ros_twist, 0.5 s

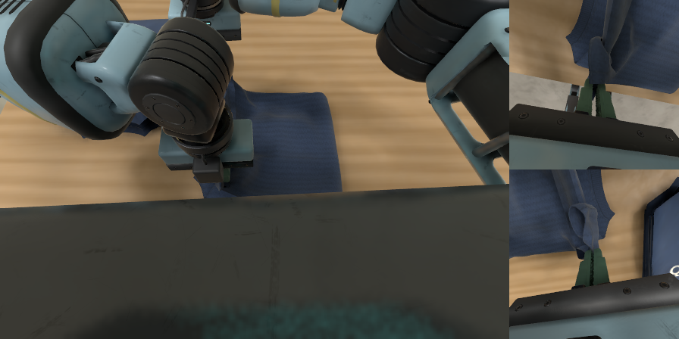R 558 55 954, 1 -2 -100, 0 100 -1, 2. L 321 47 944, 0 -1 -100, -1 -100 1, 7. Base. Head -3 66. Camera 168 -3 1301, 41 -2 -91, -5 -100 0

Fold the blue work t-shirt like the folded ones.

right_twist: {linear: {x: 0.006, y: 0.055, z: -0.101}, angular: {x: 0.00, y: 0.00, z: 0.00}}
right_gripper: {position: 0.000}
left_twist: {linear: {x: 0.008, y: 0.044, z: -0.087}, angular: {x: 0.00, y: 0.00, z: 0.00}}
left_gripper: {position: 0.007}
cmd_vel: {linear: {x: 0.000, y: 0.000}, angular: {z: 0.000}}
head: {pan: 0.00, tilt: 0.00}
